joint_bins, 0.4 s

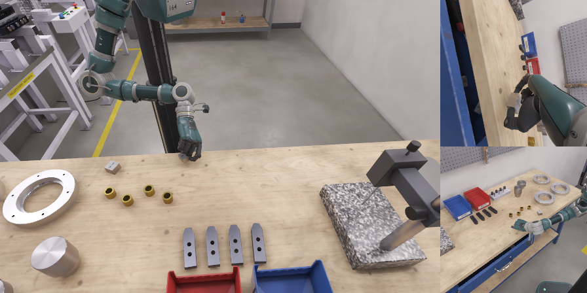R joints -12 31 -24 115 148 78 -141, 399 -288 918, 1 -57 -82, 97 -18 14, 18, tips 18 23 107, 19 68 108, 6 44 63, -10 41 57, -22 41 51. Torso joints 884. Camera 834 -597 1506, -46 52 -72, 75 66 -1

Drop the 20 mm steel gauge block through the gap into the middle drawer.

115 117 138 140 97 126 174 8 128 128 128 128 128 128 128 128 128 128 128 128 128 128 128 128
